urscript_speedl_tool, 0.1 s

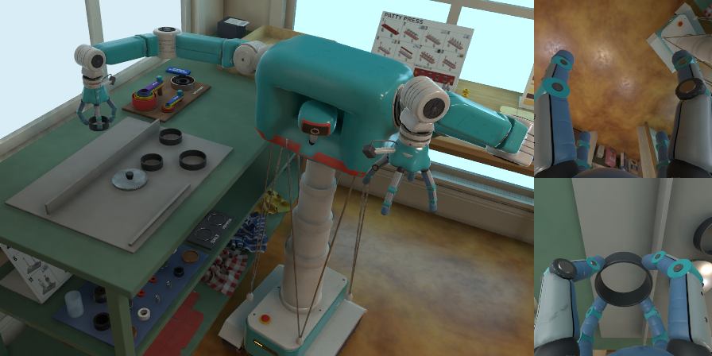R -486 848 1449, 0 100 0, 36 0 -93, 58, tips 0 -35 123, 36 0 123, 0 36 123, -35 0 123. L 319 620 842, 0 100 -1, -83 0 55, 126, tips 0 73 123, 73 0 123, 0 -73 123, -73 0 123. Base. Camera 987, 4 58 81, 100 -7 0

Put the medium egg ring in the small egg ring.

speedl(in_tool([0.126, -0.134, 0.001, 0.00, 0.00, 0.00]), a=5) # right
rq_move(167) # right
set_thumb([0.000, 0.000, 0.000]) # right
set_index([0.000, 0.000, 0.000]) # right
set_middle([0.000, 0.000, 0.000]) # right
set_ring([0.000, 0.000, 0.000]) # right
speedl(in_tool([0.000, 0.000, 0.000, 0.00, 0.00, 0.00]), a=5) # left
rq_move(0) # left
set_thumb([0.000, 0.000, 0.000]) # left
set_index([0.000, 0.000, 0.000]) # left
set_middle([0.000, 0.000, 0.000]) # left
set_ring([0.000, 0.000, 0.000]) # left
set_base([0.000, 0.000, 0.00])
